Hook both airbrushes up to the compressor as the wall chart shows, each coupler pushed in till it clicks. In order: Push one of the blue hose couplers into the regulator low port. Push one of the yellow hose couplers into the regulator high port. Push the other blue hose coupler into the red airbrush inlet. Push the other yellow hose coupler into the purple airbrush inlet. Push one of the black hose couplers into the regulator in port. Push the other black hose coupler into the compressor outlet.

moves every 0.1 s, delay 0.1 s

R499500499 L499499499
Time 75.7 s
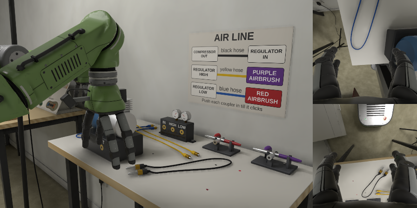C511 R468552392500600500439500579126t518426647i518574647m482574647r482426647e420517338 L425552520500600500561500421126t518574647i518426647m482426647r482574647e385504456

R499497499 L500497499
R500491499e500491501 L500490499e501491500
R500483499e501483501 L500482499e500483500
R499476499e500479500 L499476499e500478500
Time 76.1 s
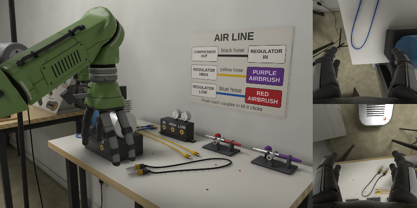C511 R468548392500600500439500579126t518426647i518574647m482574647r482426647e421513338 L425547520500600500561500421126t518574647i518426647m482426647r482574647e385500456

R499474498e500479500 L499474498e500476501
R500476498e500479500 L499475498e500477500
R500478499e501479501 L499477499e501478501
R499477500e500479501 L500478499e501478501
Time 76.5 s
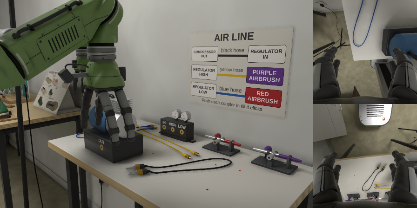C511 R468537392501600501439500579126t518426647i518574647m482574647r482426647e421503338 L425537520500600500561500421126t518574647i518426647m482426647r482574647e385490456

R499479499e501479501 L500480499e500479500
R499486499e500484500 L500486499e500484500
L499493499
hold
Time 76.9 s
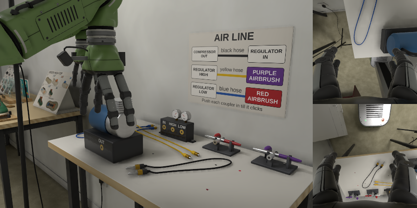C511 R468531392500600500439500579126t518426647i518574647m482574647r482426647e420496338 L425531520500600500561500421126t518574647i518426647m482426647r482574647e385483456

R500499499
L500499499
hold
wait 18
R495507492 L499503499500505500500t500497500i500504500m500504500r500496500
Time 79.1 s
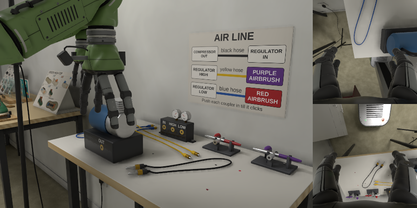C511 R468531392500600500439500579126t518426647i518574647m482574647r482426647e421496338 L425531520500600500561500421126t518574647i518426647m482426647r482574647e385483456

R491516484 L499507500500510500500t500491500i500509500m500509500r500491500
R486525477 L499513501500517500500t500488500i500512500m500512500r500488500
R482531471t500503500i500498500m500498500r500502500 L499518502501523500500t500490500i500511500m500511500r500489500
R481534469t500508500i500492500m500492500r500508500 L499522503501528500500t500493500i500511500m500511500r500489500
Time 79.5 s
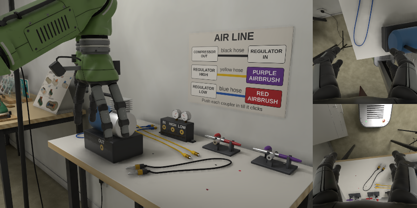C511 R465537386500600501439500579126t518426647i518574647m482574647r482426647e416502333 L425534521500600500549500413114t518565647i518435647m482435647r482565647e385485456

R481535468t500512500i500488500m500488500r500512500 L499524503500530500500t500494500i500511500m500511500r500489500
R480536469t500510500i500489500m500489500r500511500 L499525503500531500500t500495500i500511500m500511500r500489500
R480536469t500508500i500489500m500489500r500511500 L499525504501532500500t500494499i500511499m500511499r500489499
R481535469t500505500i500489500m500489500r500511500 L499525504501532499500t500493500i500511495m500511495r500489495
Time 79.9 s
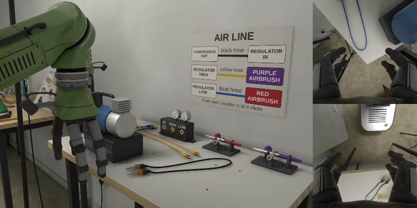C511 R456553373501600501439500579108t518438647i518562647m482562647r482438647e403511321 L424545523499600500506500400092t518556647i518449647m482449647r482551647e385493457

R481532470t500505500i500489500m500489500r500511500 L499525503500531499500t500492500i500512490m500512490r500488490
R484525476t500506500i500489500m500489500r500511500 L499524503500531500500t500491499i500513485m500513485r500487485
R489518483t500507500i500489496m500489496r500511496 L499524503501531500500t500491495i500511489m500511489r500489489
R495509491t500508499i500489491m500489491r500511491 L499525504501531499500t500491492i500510494m500510494r500490494
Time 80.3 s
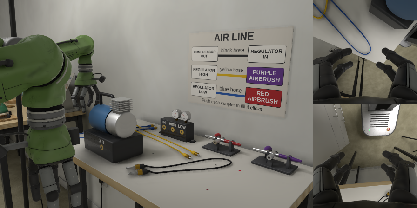C511 R448567360500600501439500579084t518447647i518547647m482547647r482453647e387511312 L424558525500600500453499411061t518545646i518467634m482467634r482533634e385500459

Rt500508499i500488485m500488485r500512485 L500525504501531499500t500491488i500510498m500510498r500490498
Rt500509496i500489488m500489488r500511488 L500522503501529500500t500489488i500506499m500506499r500494499
Rt500509492i500496493m500496493r500504493 L499519502500525500500t500490493i500506500m500506500r500494500
R499500499t500509489i500497497m500497497r500503497 L499513501500518500500t500492497
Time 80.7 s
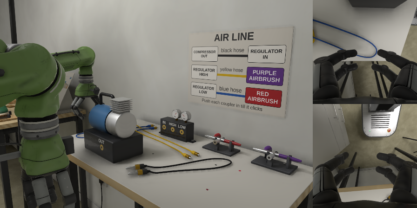C511 R448569359500600500439500579057t518458644i518531632m482531632r482469632e386511312 L424569527500600500420500441038t518531632i518477631m482477631r482523631e386504460

Rt500512488i500497499m500497499r500503499e500506501 L499508500501512500500t500492499i500503500m500503500r500497500
Rt500510494i500498499m500498499r500503499 L500503499
Rt500507500i500488495m500488495r500512495 Lt500496500
Rt500496501i500499500m500499500r500501500 Lt500500499i500502499m500502499r500498499
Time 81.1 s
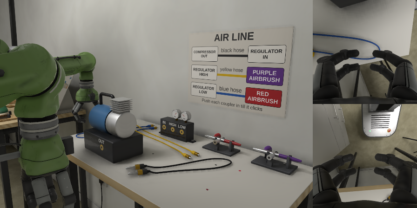C511 R447569359500600500439500579041t518471632i518529630m482529630r482472630e386512312 L424572527500600500412500453026t518522630i518480631m482480631r482520631e386505460

R500500499t500498497 Lt500498498i500507497m500507497r500493497
Rt500500496 Lt500500499i500501500m500501500r500499500
Rt500503498 Lt500498501i500498501m500498501r500502501
R499500498t500505499i500492497m500492497r500508497
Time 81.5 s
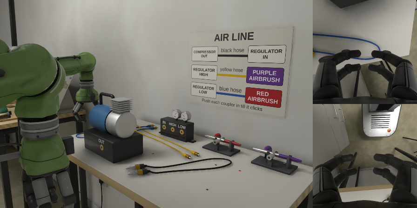C511 R447569359500600500439500579041t518471630i518527630m482527630r482473630e387512312 L424572527500600500412500453021t518521629i518483630m482483630r482516630e386505460

Rt500501500i500501500m500501500r500499500 L499498498t500499501
Ri500502501m500502501r500498501
L499499499
hold
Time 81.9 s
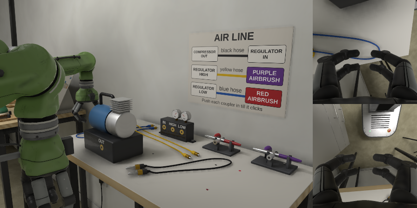C511 R447569359500600500439500579038t518472630i518527630m482527630r482473630e386512312 L424572527500600500412500453023t518520631i518481631m482481631r482519631e386505460

hold
L500499499500501500500 B502501501
B509502502
B520505505
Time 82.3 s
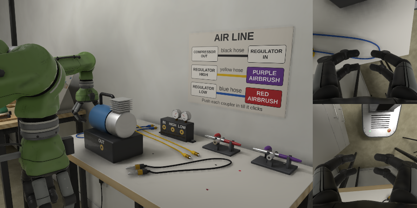C511 R448569360501600500438500579040t518472630i518528631m482528631r482472631e387512313 L424571528500600500411500454023t518520631i518481631m482481631r482519631e386505462

B530508508
B538511510
B545512511
R501500502 B550513512
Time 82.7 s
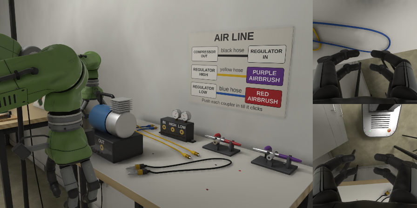C511 R458569375500600500436500577040t518472630i518528631m482528631r482472631e399512327 L430572543500600500413500451023t518520631i518481631m482481631r482519631e394505475

B553514513
B553515514
B551514514
B547513512
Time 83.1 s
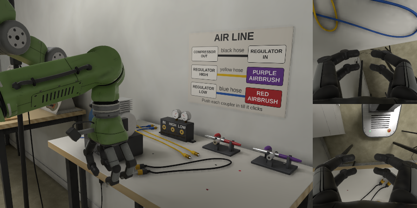C511 R472569398500600500433500574040t518472630i518528631m482528631r482472631e414512347 L437572565500600500415500447023t518520631i518481631m482481631r482519631e403505495

B542512511
B535510509
B526507507
B515504504
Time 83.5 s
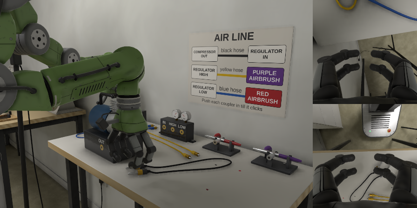C511 R481569415500600500431500572040t518472630i518528631m482528631r482472631e424512361 L441572580500600500416500445023t518520631i518481631m482481631r482519631e409505508

B506501501
hold
hold
hold
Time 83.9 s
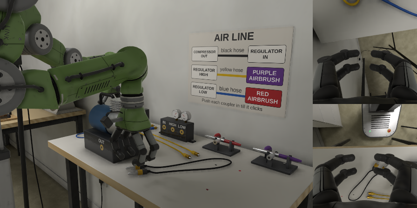C511 R481569415500600500431500572040t518472630i518528631m482528631r482472631e425511362 L441571580500600500417500445023t518520631i518481631m482481631r482519631e410505510

hold
hold
hold
hold
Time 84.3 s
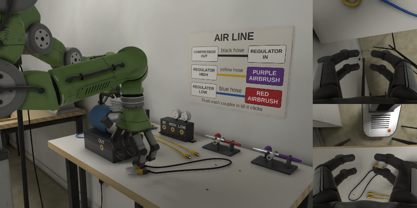C511 R482569416500600500431500572040t518472630i518528631m482528631r482472631e426512362 L441572581500600500417500445023t518520631i518481631m482481631r482519631e410505510

hold
hold
L504499496500505500500
L510499493500510501500
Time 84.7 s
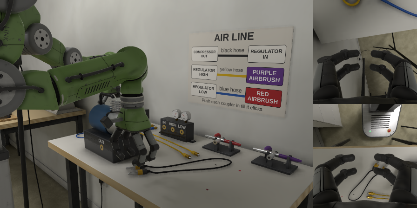C511 R481569415500600500431500572040t518472630i518528631m482528631r482472631e425512362 L442572580500600500415500447023t518520631i518481631m482481631r482519631e410505510

L517499488499516501500
L522499484499522501500
L526499481500528502500
L529499479500531503500
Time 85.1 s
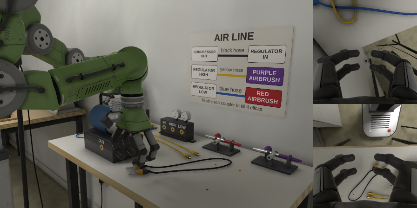C511 R482569415500600500431500572040t518472630i518528631m482528631r482472631e426512362 L451572574497600500403497477023t518520631i518481631m482481631r482519631e414506507

L530499477499531502500
L530500478500531502500
L531501478500532502500
L531501478500532502500
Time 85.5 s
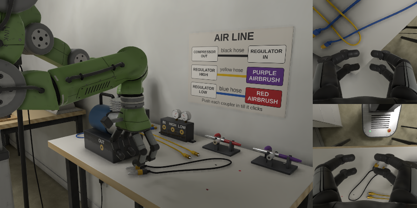C511 R482569415500600500431500572040t518472630i518528631m482528631r482472631e426512362 L464572564494600502404493526023t518520631i518481631m482481631r482519631e420506503

L530501478501532502500
L530502478501531502500
L530504478501531502500
L529505478502531501500
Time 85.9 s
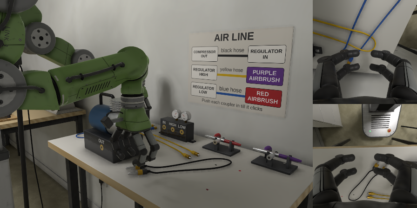C511 R482569415500600500431500572040t518472630i518528631m482528631r482472631e426512362 L478573555492599507427490568023t518520631i518481631m482481631r482519631e426507498

L526504481502528501500
L521504483501524501500
L515503488501517500500
L510501493501511500500
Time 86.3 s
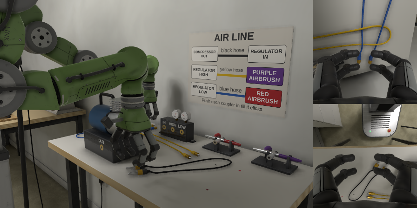C511 R482569415500600500431500572040t518472630i518528631m482528631r482472631e425512362 L488575548494599512456487589023t518520631i518481631m482481631r482519631e430508494

L505500496
L501500498500501499500
hold
hold
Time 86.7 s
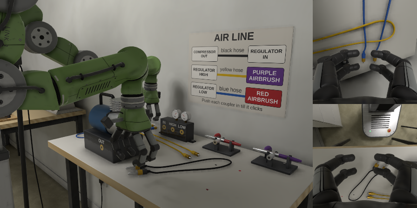C511 R482569415500600500431500572040t518472630i518528631m482528631r482472631e425512362 L489576547495599512460487591023t518520631i518481631m482481631r482519631e431508494

L499499500500500500500
hold
L500504500
L501512502500501500500
L502517503
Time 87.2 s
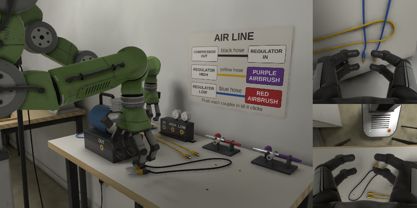C511 R482569415500600500431500572040t518472630i518528631m482528631r482472631e425512362 L489577547495599512460487591023t518520631i518481631m482481631r482519631e431508494

L502519502500501500500
L500518501500501500500
L499514501
L499511501
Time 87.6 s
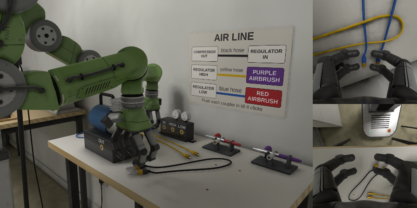C511 R482569415500600500431500572040t518472630i518528631m482528631r482472631e425512362 L490586548494599512462487592023t518520631i518481631m482481631r482519631e433507496

L499510499
L500506499
L499504499
hold
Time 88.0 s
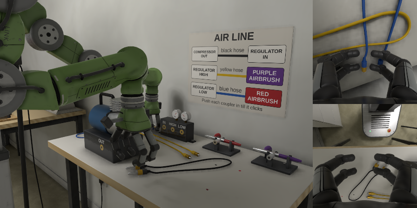C511 R482569415500600500431500572040t518472630i518528631m482528631r482472631e425512362 L491588549495599512462487591023t518520631i518481630m482481630r482519631e434507497

hold
hold
L499501497498500499500
L500499495497499499500i500499502m500499502
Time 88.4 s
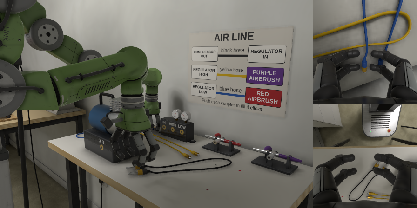C511 R482569415500600500431500572040t518472630i518528631m482528631r482472631e426512362 L491589548495599512462487592022t518520631i518481630m482482630r482519630e433508497

L500499493495497498500
L499501492493495497500r500499500
L498502493493494497500m500500499
L498503494494494498500i500500499
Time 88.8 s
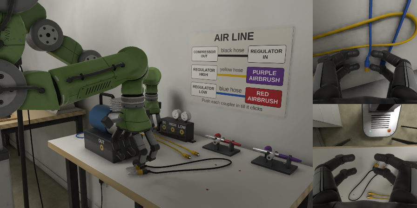C511 R482569415500600500431500572040t518472630i518528631m482528631r482472631e425512362 L491588546498600504457495590024t518520631i518480632m482480632r482519630e433507498

Lt500499500
hold
Lr500501500
hold
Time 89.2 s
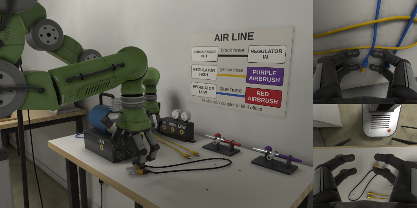C511 R482569415500600500431500572040t518472630i518528631m482528631r482472631e426512362 L491589545499600500453500588023t518519630i518481630m482481630r482518630e433507498

Lt500496500i500505500m500504500r500495500
Lr500495500
Lt500496500i500505500m500504500
L499500499500499499500t500497500i500505500m500504500r500495500
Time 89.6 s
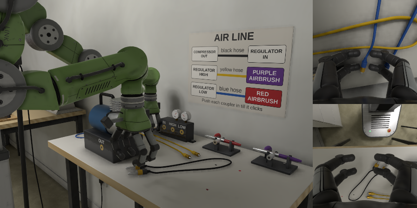C511 R482569415500600500431500572040t518472630i518528631m482528631r482472631e425512362 L491589545499600500453500588016t518516630i518484630m482484630r482515630e433507498

Li500505500m500504500
L500500499500500500500t500497500i500505500m500504500r500495500
L500500499t500497500i500505500m500499500r500501500
Lt500496500i500505500m500499500r500501500
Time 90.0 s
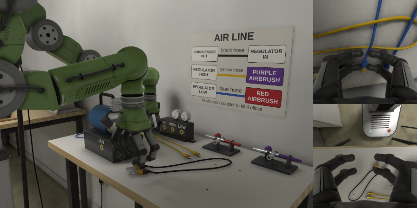C511 R482569415500600500431500572040t518472630i518528631m482528631r482472631e425512362 L491589545500600500453500588007t518513630i518490630m482486631r482512631e433507498

Lt500496500i500505500
Lt500496500i500505500
Lt500496500i500505500
Lt500501500i500505500
